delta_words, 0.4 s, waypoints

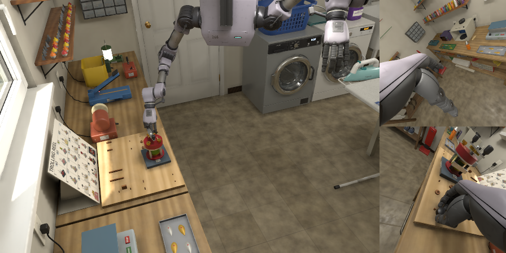R -286 1093 1481, 0 100 0, 3 0 -100, 19, tips 15 28 125, 22 62 126, 5 62 126, -11 40 66, -27 38 60. L 446 492 1017, 0 100 0, 24 0 97, 96, tips 15 12 123, 26 -105 124, 5 -106 125, -16 -106 122, -40 -102 103. Base. Camera 1127, -4 59 81, 100 7 0

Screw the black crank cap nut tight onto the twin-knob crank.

R up 9 close 17t501510497i500495498m500498498r500500496l500500497 B500500500
